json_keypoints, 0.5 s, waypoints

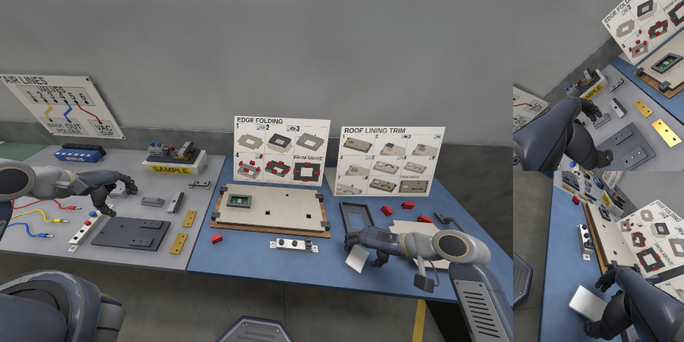R 370 -295 26, 0 0 -100, 59 81 0, 62, tips 15 8 124, 24 85 125, 6 85 126, -10 40 66, -22 39 60. L 362 428 200, 0 0 -100, -100 0 0, 61, tips 15 -9 124, 24 -84 125, 7 -84 125, -10 -41 66, -21 -39 59. Base. Head 7 43. Camera 114 10 597, 72 9 -68, 12 -99 0
{"right": {"points": [370.1, -295.2, 145.8, 345.4, -328.4, 26.0, 393.7, -262.5, 25.7], "thumb": [14.9, 8.4, 124.4], "index": [23.7, 85.0, 125.2], "middle": [5.9, 85.3, 125.7], "ring": [-10.1, 40.0, 65.8], "little": [-21.7, 39.2, 59.7]}, "left": {"points": [362.4, 427.0, 320.0, 322.1, 427.6, 200.0, 402.7, 427.6, 200.0], "thumb": [14.6, -8.6, 124.0], "index": [23.8, -84.4, 125.3], "middle": [6.6, -83.9, 124.9], "ring": [-9.8, -40.7, 65.8], "little": [-21.2, -38.8, 59.4]}, "base": [0.0, 0.0, 0.000], "head": [0.121, 0.752]}

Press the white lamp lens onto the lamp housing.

{"right": {"points": [370.2, -294.9, 127.5, 350.3, -322.0, 7.6, 389.5, -268.5, 7.3], "thumb": [15.0, 15.8, 124.4], "index": [23.7, 75.8, 125.2], "middle": [5.9, 76.1, 125.1], "ring": [-10.2, 39.9, 65.5], "little": [-21.5, 39.2, 59.8]}, "left": {"points": [362.4, 427.1, 320.0, 322.2, 427.6, 200.0, 402.6, 427.6, 200.0], "thumb": [14.6, -8.9, 123.7], "middle": [6.6, -83.8, 125.0], "ring": [-9.9, -40.4, 65.0], "little": [-20.6, -39.0, 58.7]}, "base": [0.1, -0.1, 0.000], "head": [0.119, 0.751]}
